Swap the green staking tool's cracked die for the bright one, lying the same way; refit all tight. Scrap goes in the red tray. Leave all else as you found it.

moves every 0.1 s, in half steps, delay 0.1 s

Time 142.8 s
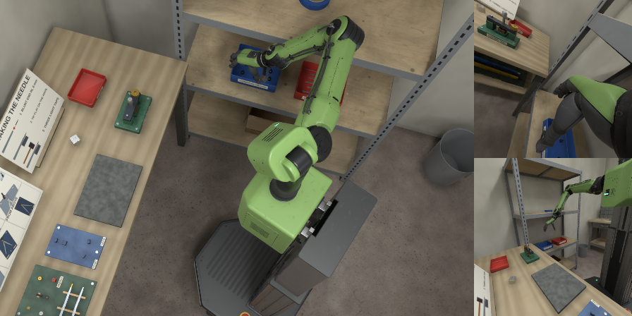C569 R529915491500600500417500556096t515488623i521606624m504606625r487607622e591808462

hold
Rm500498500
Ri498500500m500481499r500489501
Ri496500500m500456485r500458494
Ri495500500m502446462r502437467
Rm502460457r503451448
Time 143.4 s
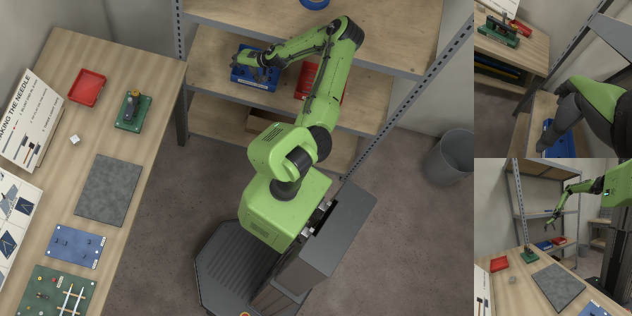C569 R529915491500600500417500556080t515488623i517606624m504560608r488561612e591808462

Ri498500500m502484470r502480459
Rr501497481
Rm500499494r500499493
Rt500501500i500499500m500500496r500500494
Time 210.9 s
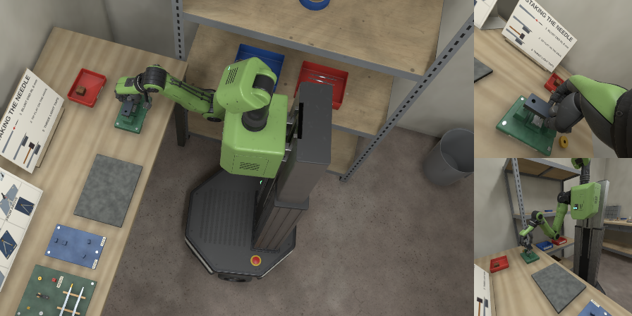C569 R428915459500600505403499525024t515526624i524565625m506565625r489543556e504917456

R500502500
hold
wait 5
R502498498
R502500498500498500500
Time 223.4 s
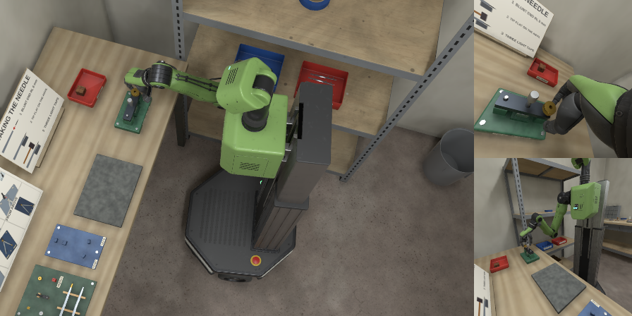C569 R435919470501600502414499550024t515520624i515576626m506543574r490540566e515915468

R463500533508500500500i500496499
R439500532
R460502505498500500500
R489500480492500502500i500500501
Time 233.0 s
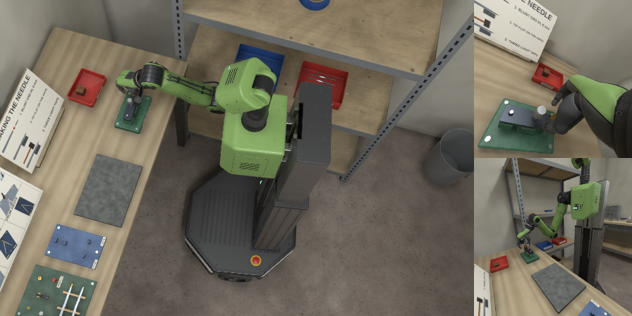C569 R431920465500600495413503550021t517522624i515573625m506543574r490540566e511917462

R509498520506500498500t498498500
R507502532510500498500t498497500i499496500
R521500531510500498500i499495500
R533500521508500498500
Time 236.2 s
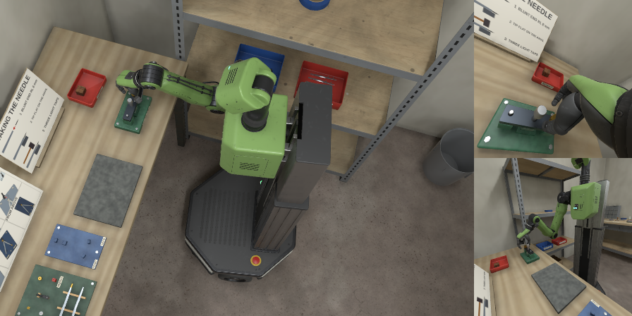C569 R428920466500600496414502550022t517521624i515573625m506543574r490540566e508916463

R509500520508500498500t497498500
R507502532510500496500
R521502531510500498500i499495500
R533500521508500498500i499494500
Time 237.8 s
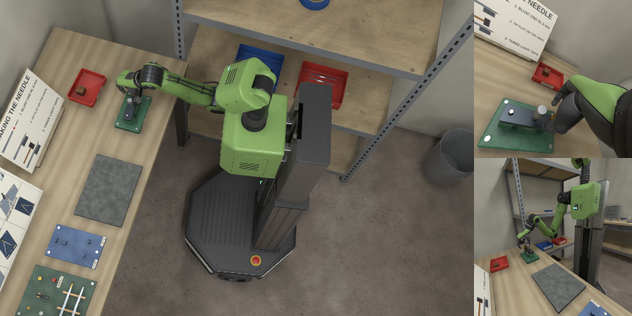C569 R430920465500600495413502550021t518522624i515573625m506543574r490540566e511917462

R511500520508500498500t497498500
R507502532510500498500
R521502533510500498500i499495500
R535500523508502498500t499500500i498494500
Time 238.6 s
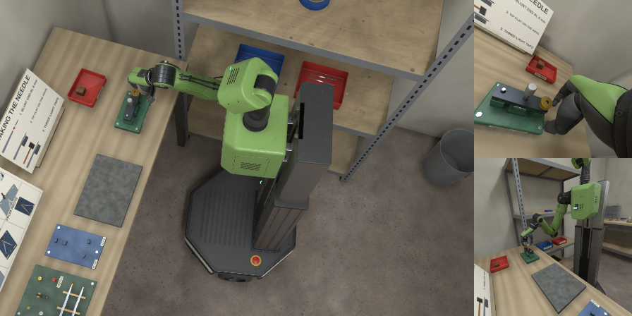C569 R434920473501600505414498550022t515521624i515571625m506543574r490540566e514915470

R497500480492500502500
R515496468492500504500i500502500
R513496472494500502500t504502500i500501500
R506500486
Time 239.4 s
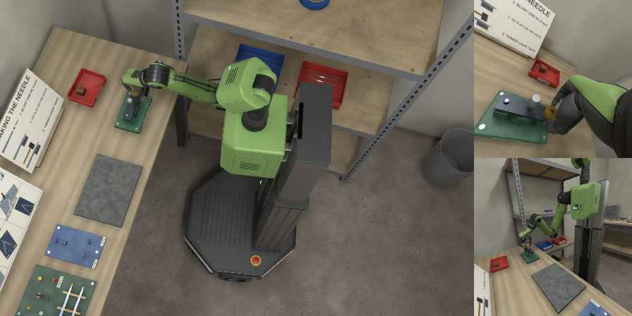C569 R431920470500600501414500550022t516521624i515573625m506543574r490540566e511915466

hold
R500500500502494498500t500505500i500495500
R498500498508484496500
R498500496514474494500i500495500
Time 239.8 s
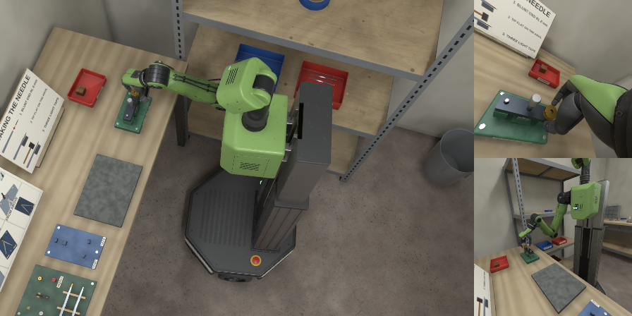C569 R431920470501600502412500548019t515523624i515571625m506543574r490540566e511915466

R498500496516470492500t500504500i500495500
R500502496516470492500t499499500i500495500
R500502496516470494500t499500500i500498500
R500502498512476496500t500509498i501491497m500500499r500500499
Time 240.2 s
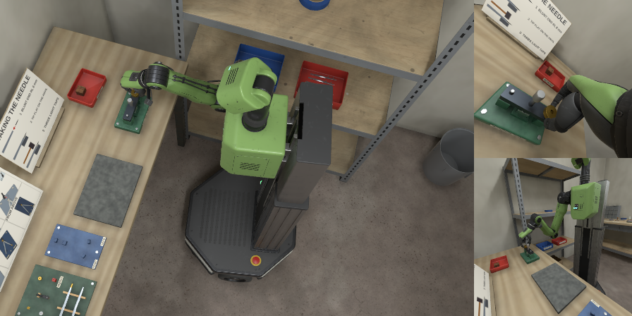C569 R431920470504599514404500529016t515525624i515567626m506543574r490540566e511916464

R500500498506488498500t502518495i503482494m500500497r500500497
Rt502520494i504480493
Rt502521493i504478492m500500497r500500497
R500498498496506500500t502523493i504476491m500500497r500500497
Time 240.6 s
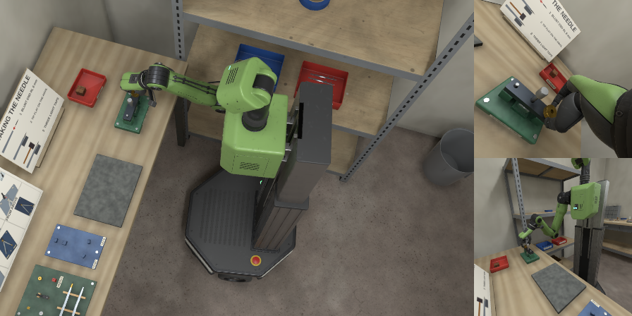C569 R431920470504598519402500521012t515528624i516565625m507543571r490540563e511916464

R500498498490516502500m500500497
R500498500486524506500m500500497r500500497
R500498502484528508500m500500497
R500498502482532507500t505522492m500500497r500501497
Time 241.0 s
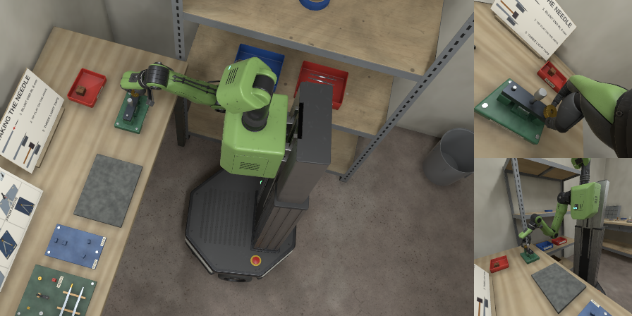C569 R431920470504599512405500532011t513528624i515565625m507543567r490540559e511916465

R500498502482532507500
R502498502482532509500t507523492m500501498
R502498502484532510500t509523493m500501498r500501499
R504498502484530512500
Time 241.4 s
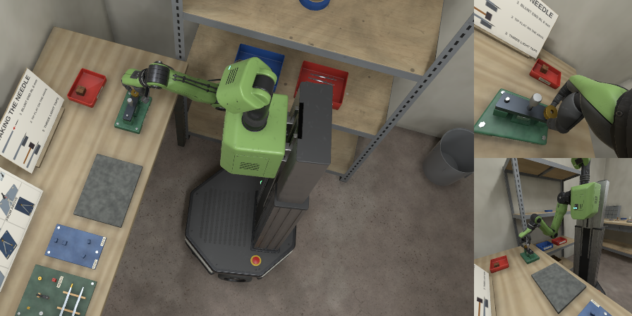C569 R431920470499600499415500552011t510528623i516564625m507544564r490541557e512915467

R504498502484530514500
R504498502484530516500t511523493i503478492m500501499r500501499
R504498502482530515500
R504500502483528518500t513523493
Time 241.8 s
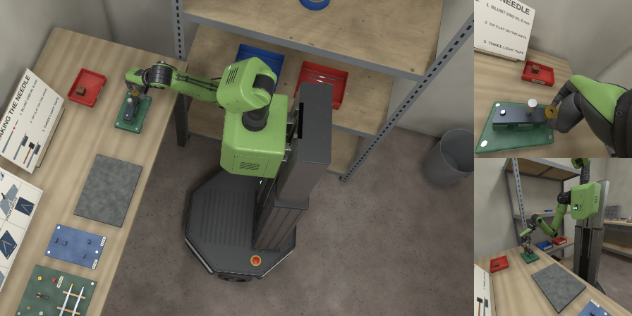C569 R431920470489599488427500569011t509529623i516564625m507545563r490543556e515915469

R504500502483528519500
R504500502483526521500
R504500502483522521500t514523492
R502500502488516516500
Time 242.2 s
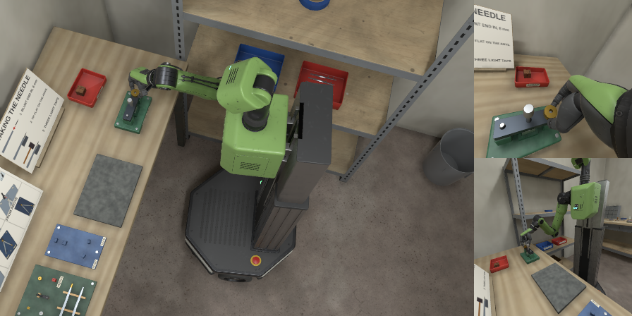C569 R432920470473594480441500581011t509529623i515565625m507545562r490543556e523915471

R502500502494510508500
hold
hold
Rt510518494i502482494
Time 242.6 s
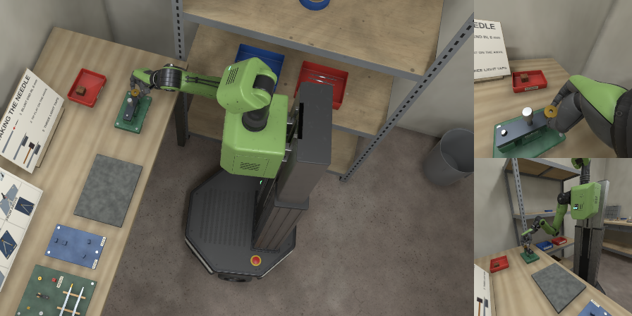C569 R432920470467592478445500584012t512528623i515565625m507545562r490543556e524915472

R500500502t504507498i501493498
Rt500499500i500501500
Rt500499500i500502500
Rt500498500i500503500
R500498500500498500500t500497500i500504500
R498484500506492502500t502488500i500511500m500499505r500498504
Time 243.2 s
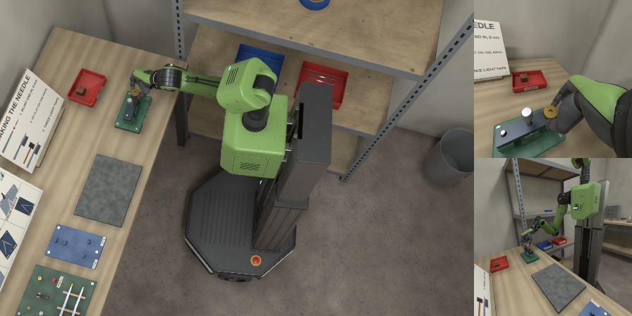C569 R432920470467592478446500584016t511525623i515568625m507545562r490543556e524915472

R498466498512486506500t503488501i500511500m500499506r500497506
R498450498520480509500i500508500m500500506r500497507
R498442496524476509500m500500506r500499506
R494444492526474509500t501499500m500499505
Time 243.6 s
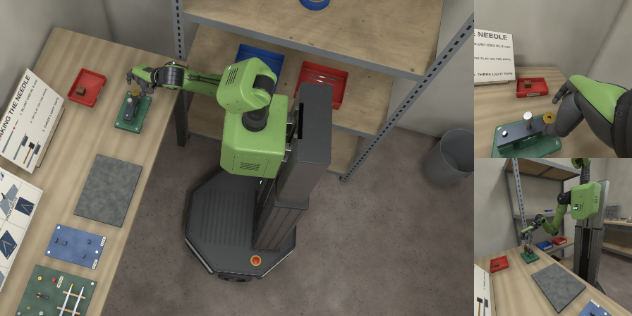C569 R431911470464592485435487575034t514513624i515580625m507544570r490539563e523914474

R490452488526472511500m500499504r500501502
R486460486526472511500r500501501
R484466484526472511500
R483470481526472511500
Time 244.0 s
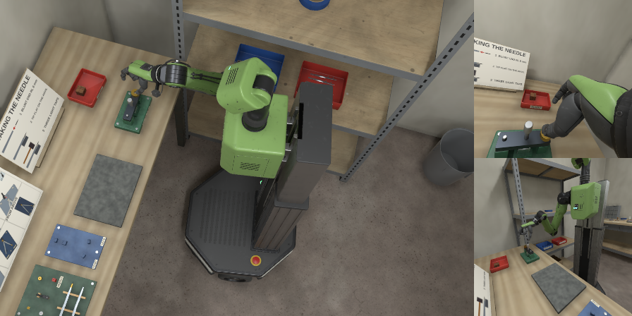C569 R429902468459591495424469556033t515513624i515580625m507543574r490540566e521914475

R481474479526472513500
R477476477526474513500
R477478477526474513500
R475478475526476515500
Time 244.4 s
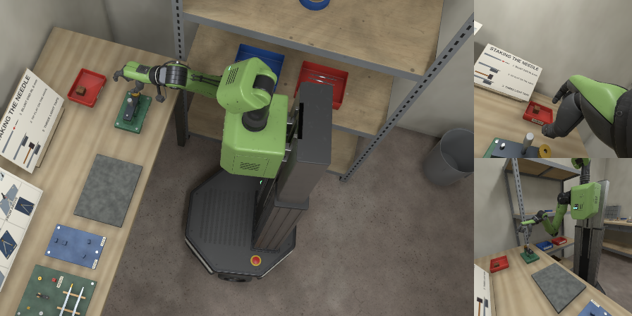C569 R424897464452588502419455537033t515513624i515580625m507543574r490541566e521915472

R477480477526478515500
R481484479520482513500
R486488486514488508500
R492494492508494504500
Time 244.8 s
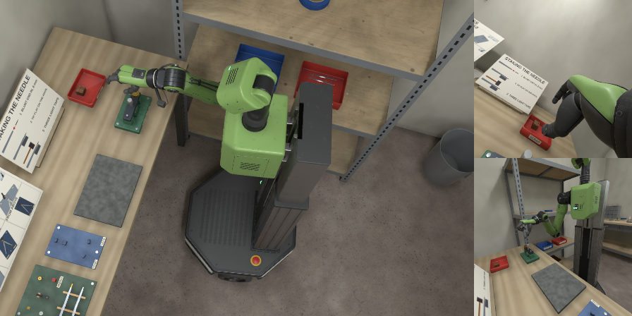C569 R419893460443582510420442516033t515513624i515580625m507543574r490541566e520917465

hold
hold
hold
hold
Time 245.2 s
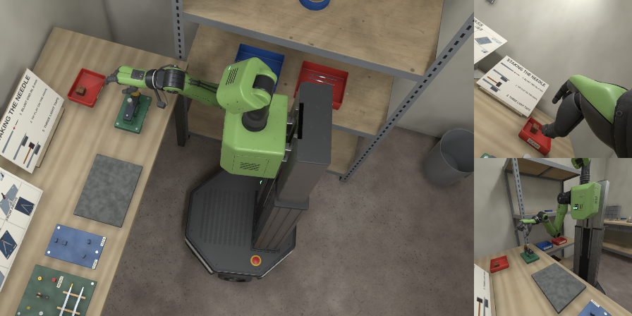C569 R419893459442581510420442514033t515513624i515580625m507543574r490541566e519917464

hold
hold
hold
hold
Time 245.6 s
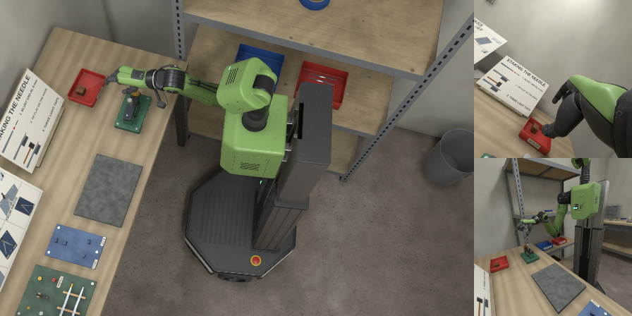C569 R419893459442581510420442514033t515513624i515580625m507543574r490541566e519917464

hold
hold
hold
hold
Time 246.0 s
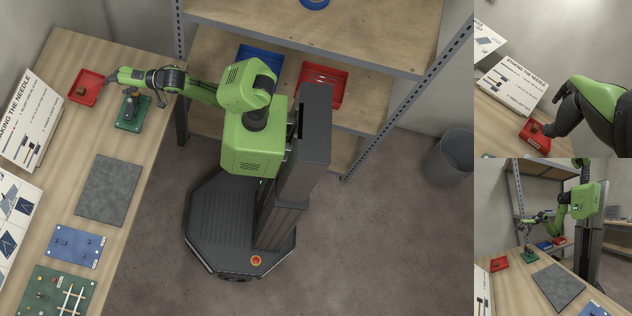C569 R419893459442581510420442514033t515513624i515580625m507543574r490541566e519917464

done
